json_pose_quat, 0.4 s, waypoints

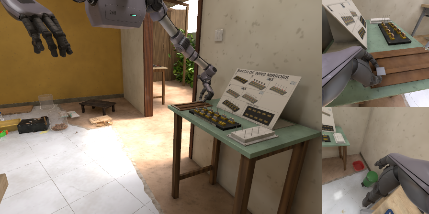R 454 -448 374, -8 16 -98, 93 37 -1, 96, tips 15 -12 123, 26 105 124, 5 106 125, -16 106 122, -40 102 103. L 213 562 6, -14 -51 -85, -99 12 9, 12, tips 15 -27 125, 22 -65 126, 5 -43 74, -11 -40 66, -27 -38 60. Base. Camera 1041 -566 384, -72 62 -30, 65 76 1
{"right": {"position": [0.454, -0.448, 0.374], "rotation": [0.078, -0.558, -0.825, -0.046], "gripper": 0.096, "thumb": [0.015, -0.012, 0.123], "index": [0.026, 0.105, 0.124], "middle": [0.005, 0.106, 0.125], "ring": [-0.016, 0.106, 0.122], "little": [-0.040, 0.102, 0.103]}, "left": {"position": [0.213, 0.562, 0.006], "rotation": [0.233, 0.647, -0.711, 0.149], "gripper": 0.012, "thumb": [0.015, -0.027, 0.125], "index": [0.022, -0.065, 0.126], "middle": [0.005, -0.043, 0.074], "ring": [-0.011, -0.040, 0.066], "little": [-0.027, -0.038, 0.060]}, "base": [0.000, 0.000, 0.000]}

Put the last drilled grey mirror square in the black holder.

{"left": {"position": [0.213, 0.563, 0.007], "rotation": [0.232, 0.646, -0.712, 0.147], "gripper": 0.000, "thumb": [0.016, -0.037, 0.122], "index": [0.021, -0.054, 0.123], "middle": [0.005, -0.044, 0.072], "ring": [-0.011, -0.040, 0.064], "little": [-0.027, -0.038, 0.057]}}
